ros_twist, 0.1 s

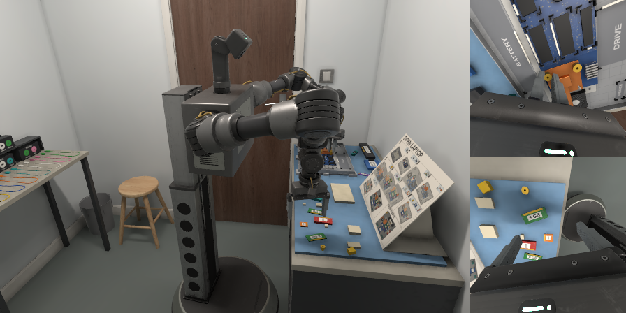R 397 -187 904, 0 0 -100, -93 -36 0, 110. L 491 518 863, 0 1 -100, -89 45 0, 15. Base. Camera 414 -1078 1509, -26 88 -40, 96 27 -4

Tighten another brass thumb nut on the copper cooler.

right_twist: {linear: {x: 0.000, y: 0.000, z: 0.000}, angular: {x: 0.00, y: 0.00, z: 0.00}}
right_gripper: {position: 0.110}
left_twist: {linear: {x: 0.000, y: 0.000, z: 0.000}, angular: {x: 0.00, y: -0.01, z: -2.04}}
left_gripper: {position: 0.010}
cmd_vel: {linear: {x: 0.000, y: 0.000}, angular: {z: 0.00}}
